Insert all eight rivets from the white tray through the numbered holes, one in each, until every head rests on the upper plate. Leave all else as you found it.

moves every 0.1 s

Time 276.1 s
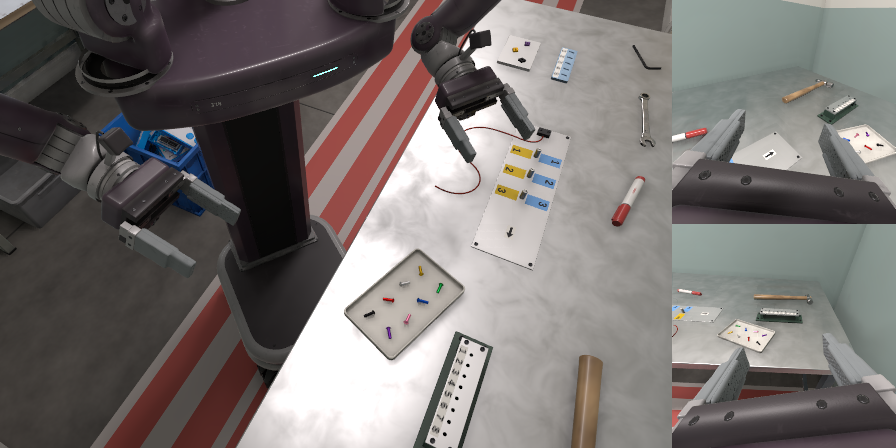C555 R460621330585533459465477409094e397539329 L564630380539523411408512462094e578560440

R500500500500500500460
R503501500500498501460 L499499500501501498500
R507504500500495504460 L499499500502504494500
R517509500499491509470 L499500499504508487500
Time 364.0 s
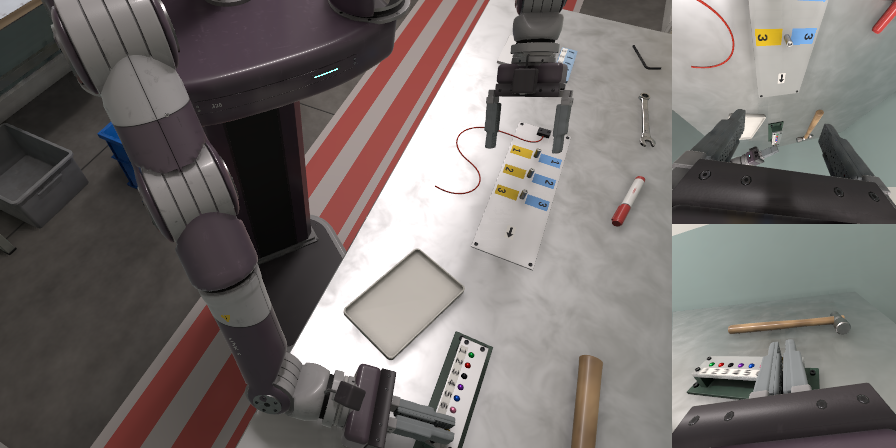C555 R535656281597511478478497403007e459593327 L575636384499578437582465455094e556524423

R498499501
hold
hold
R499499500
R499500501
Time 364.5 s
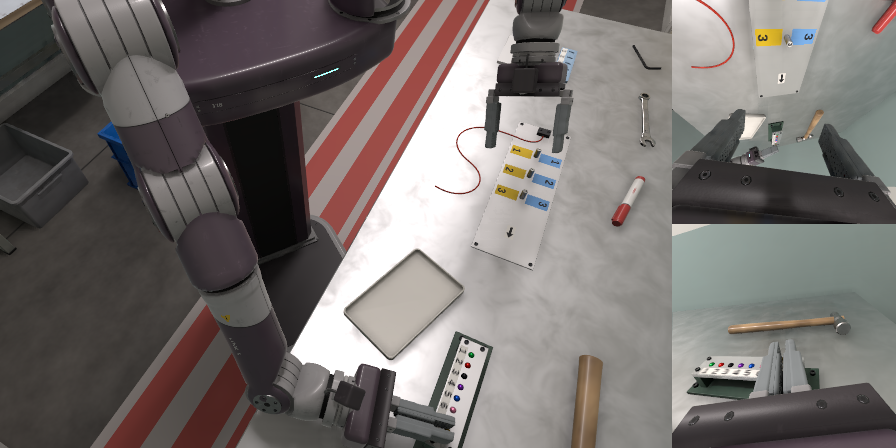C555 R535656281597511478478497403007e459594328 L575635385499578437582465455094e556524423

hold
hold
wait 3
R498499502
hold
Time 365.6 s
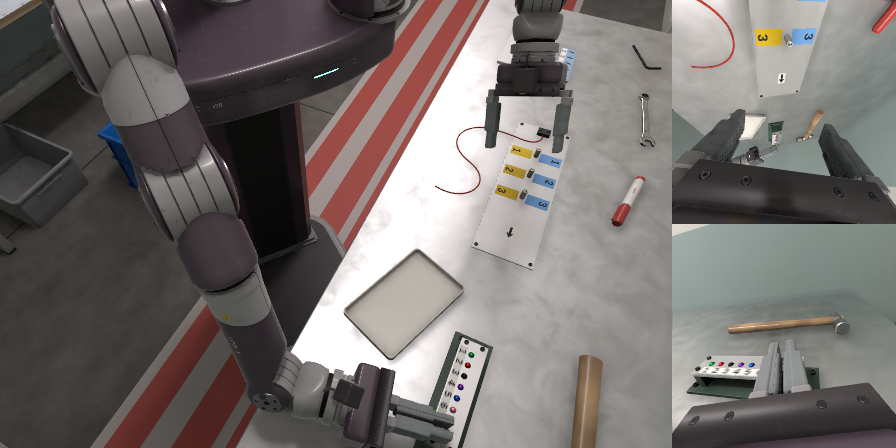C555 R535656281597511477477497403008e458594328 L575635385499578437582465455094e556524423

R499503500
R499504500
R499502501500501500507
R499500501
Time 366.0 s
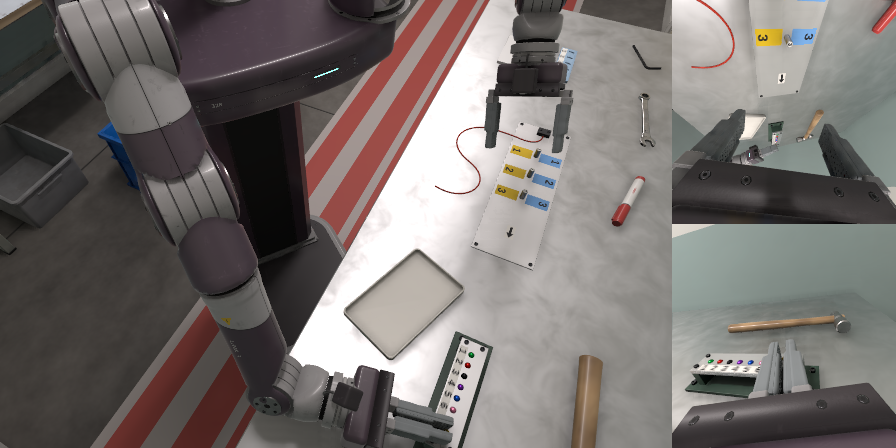C555 R535658281597510477477497403008e458596328 L575636384499578437582465455094e556524423

hold
hold
R499499501500499500510
R499499501500499500506
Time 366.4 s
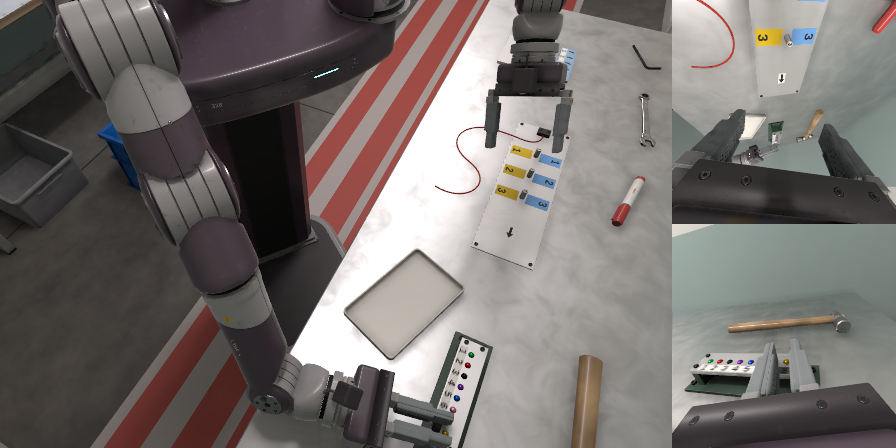C555 R535658281597510478478497403018e458596328 L575635384499578437582465455094e556524423

R498496500
R498491501501501501500
R496485502502502503532
R492481504504503507500
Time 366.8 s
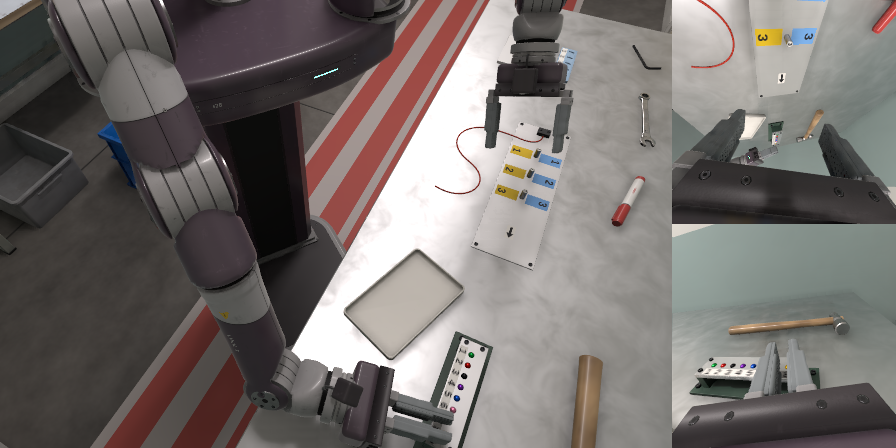C555 R534655282596512476476498403019e459590328 L575636384499578437582465455094e556524423

R486479508507506512500
R480477512511509517500
R475477516512511521500
R472477518512513523500
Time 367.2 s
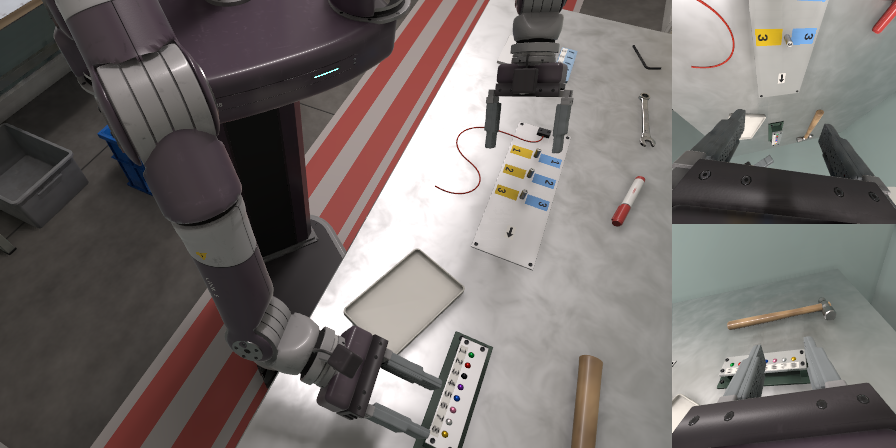C555 R526646287587538468463504407050e459562331 L575636384499578437582465455094e556524423

R469476520513514524500
R468475521512515525500
R469476520511515523500
R473480518509512518500
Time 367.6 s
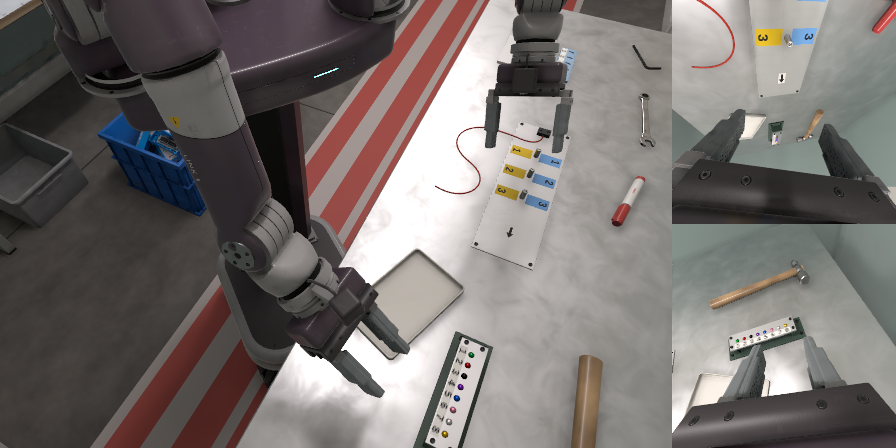C555 R513635295560570460442503418050e457535345 L575636385499578437582465455094e556524423

R479484514507509514500
R486490509505506509500
R492494505504504505500
R497497502
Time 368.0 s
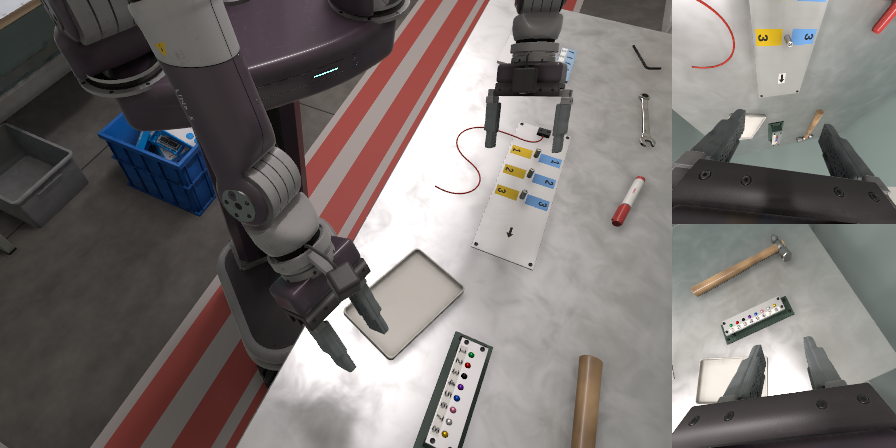C555 R506631300545580461434500425050e455527350 L575635385499578437582465455094e556524423

R499499501500500501500
hold
hold
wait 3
R499499499
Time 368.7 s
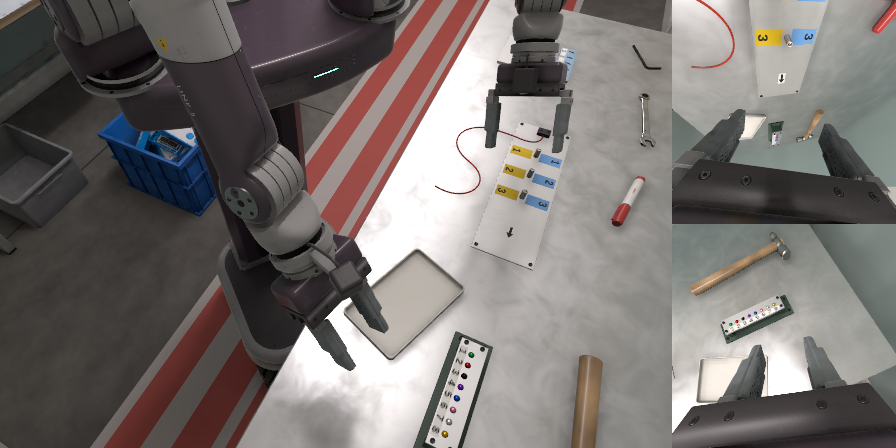C555 R506631300544581461434500425050e455527351 L575635384499578437582465455094e556524423

hold
hold
hold
hold
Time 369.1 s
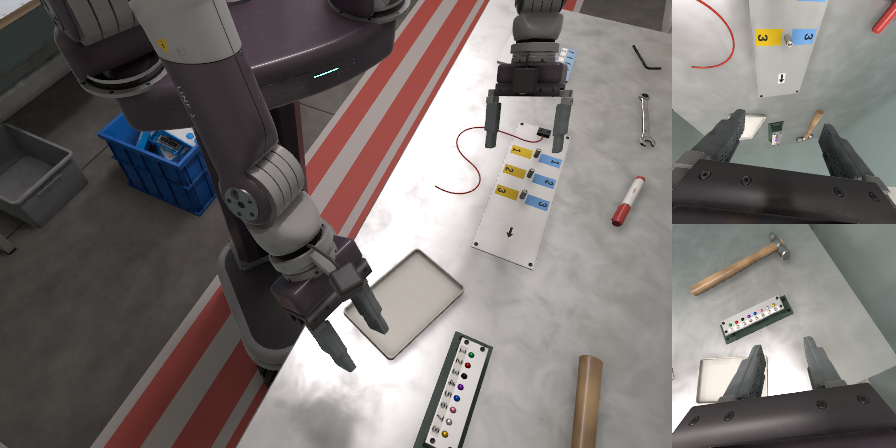C555 R506631299544581461434500425050e455527351 L575635384499578437582465455094e556524423

hold
hold
hold
hold
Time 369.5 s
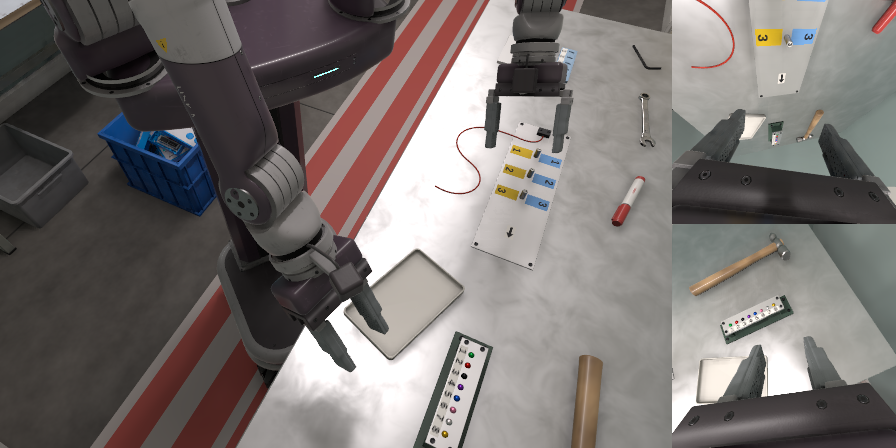C555 R506631299544581461434500425050e455527351 L575635384499578437582465455094e556524423

done
